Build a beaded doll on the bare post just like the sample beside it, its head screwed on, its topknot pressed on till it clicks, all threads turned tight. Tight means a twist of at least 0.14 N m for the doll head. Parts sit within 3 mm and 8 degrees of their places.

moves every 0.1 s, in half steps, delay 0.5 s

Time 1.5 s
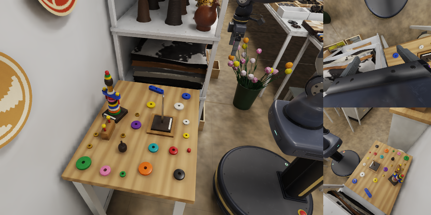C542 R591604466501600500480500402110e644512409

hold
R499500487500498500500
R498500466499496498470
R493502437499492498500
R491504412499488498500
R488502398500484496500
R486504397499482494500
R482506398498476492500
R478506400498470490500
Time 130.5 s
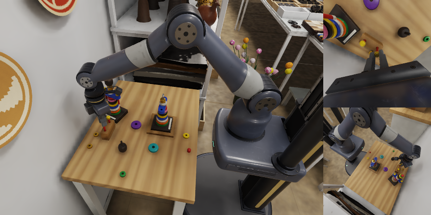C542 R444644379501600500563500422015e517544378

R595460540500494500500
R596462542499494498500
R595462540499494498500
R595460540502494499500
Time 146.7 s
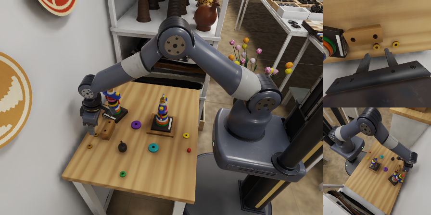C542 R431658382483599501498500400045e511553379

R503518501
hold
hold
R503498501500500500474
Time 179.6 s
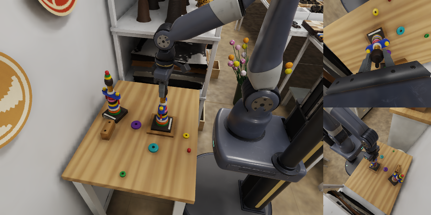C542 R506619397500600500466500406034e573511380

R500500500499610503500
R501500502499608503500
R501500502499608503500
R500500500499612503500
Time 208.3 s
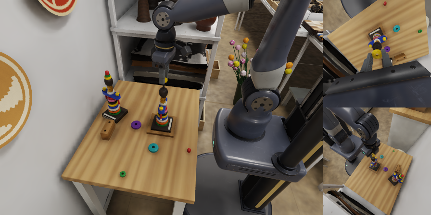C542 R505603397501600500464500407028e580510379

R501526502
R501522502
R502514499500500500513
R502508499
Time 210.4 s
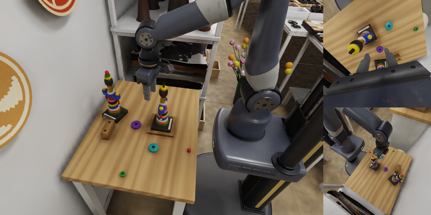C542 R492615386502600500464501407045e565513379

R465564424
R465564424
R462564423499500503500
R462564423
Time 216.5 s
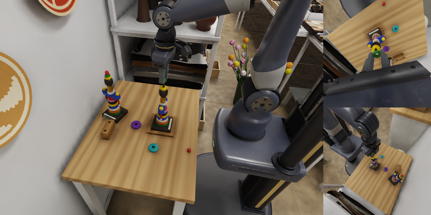C542 R506603397500600499464500407022e580510378

R500500500
hold
R500500500
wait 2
R500508500
R501518502
R501524502
R501524502
R500522500
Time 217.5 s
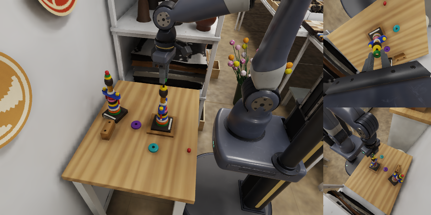C542 R506603397501600500464500407022e580510379

R500516500500500500513
R500508500
hold
hold
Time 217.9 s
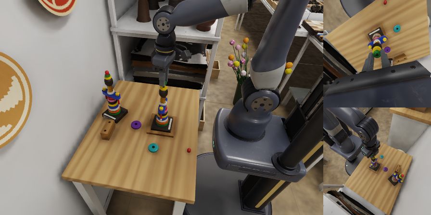C542 R506608397501600500464500407022e578510379

hold
hold
R506480499
R515462495
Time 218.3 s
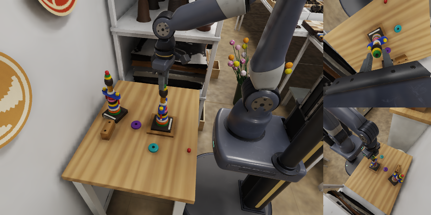C542 R505610397501600500464500407034e577510379

R529466487
R542488476
R545526464
R542562452500500500503
R538584448
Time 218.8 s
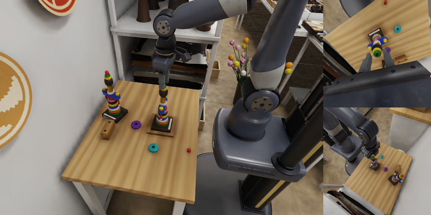C542 R506607397501600500464500407035e578510379

R535586447
R535590447
R535590447
R535590447
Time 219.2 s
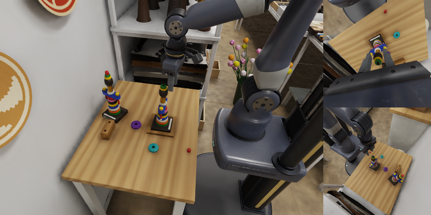C542 R516611389500600500464500407038e588509377

R534586449
R534586449
R534584449
R527568459
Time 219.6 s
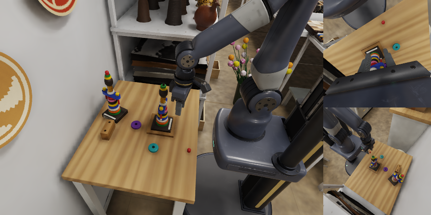C542 R524631377501600500464501407038e580510376

R520548471
R509522487
R503506497
hold
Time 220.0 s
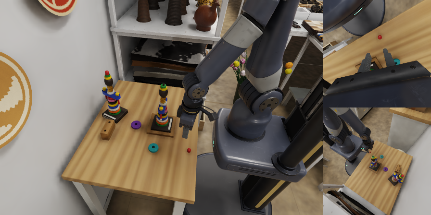C542 R530648367501600501464501407038e568512373

hold
R501514502
R501528502499500498493
R500532500
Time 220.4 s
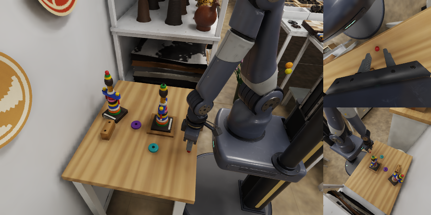C542 R534656361500600500464501407038e555516367

R500530500
R501528502
R501524502
R501514502
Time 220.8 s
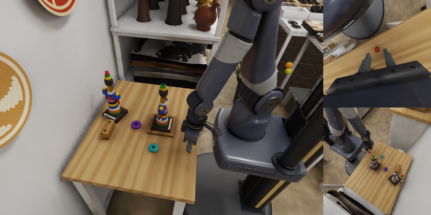C542 R534659361501600500464500407038e554517367

hold
hold
R501498502501500502477
hold
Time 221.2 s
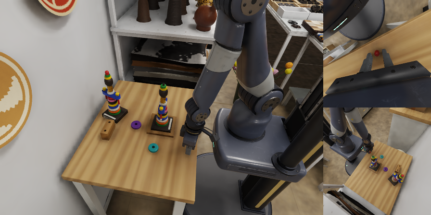C542 R534666361501600500464500407031e542523364

hold
hold
hold
hold
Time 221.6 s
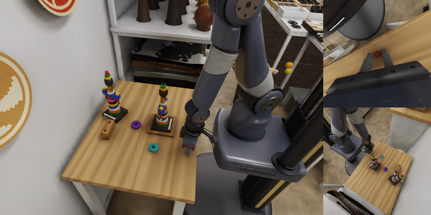C542 R534666362501600500464501407028e542524364

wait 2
R500476500
R499450503
R494424511
R487406519
R478400530
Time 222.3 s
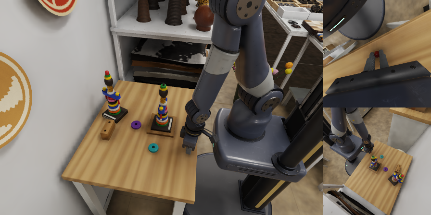C542 R534666362501600500464501407015e542523364

R472402539
R464406547499500498500
R460410551
R459414554
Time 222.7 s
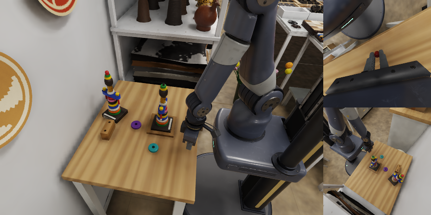C542 R533657362500600500464500407015e555516368

R458414557
R458414557
R456414558
R452422559
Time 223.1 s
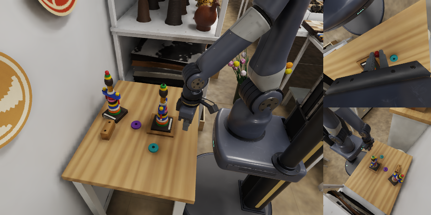C542 R527635370501600499464500407015e578510375

R451434562
R457462555
R469490543
R484502523
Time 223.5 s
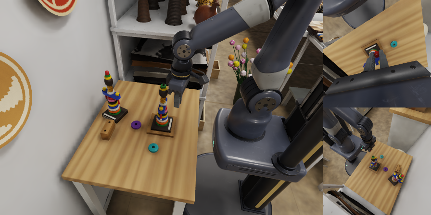C542 R517614383501600499464499407015e587509377

R494500507
hold
hold
hold
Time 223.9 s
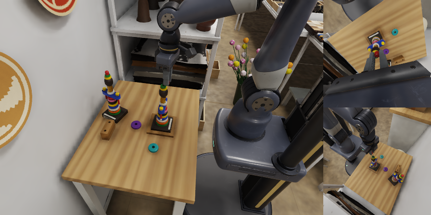C542 R508602394501600499464500407015e583509378

R501504502
R501510502
R502512499
R502510499
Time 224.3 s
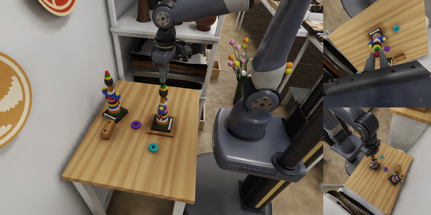C542 R506602397501600500464500407015e580510379

R500510500
R501510502
R501510502
R500510500
R500510500
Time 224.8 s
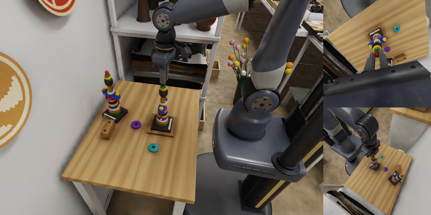C542 R506604397501600499464500407015e579510379

R500512500
R500516500
R500520500500500500500
R501522502
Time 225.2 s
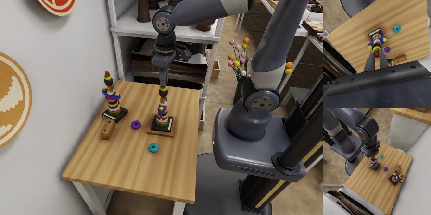C542 R506606397501600499464500407015e578510379

R503524501
hold
hold
hold
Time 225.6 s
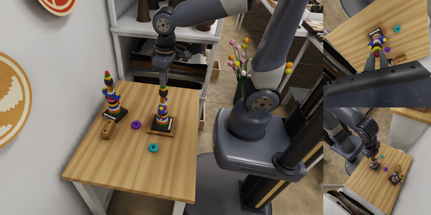C542 R506607397501600500464500407015e578510379

R500508500
R500502500500500500513
R500500500
hold
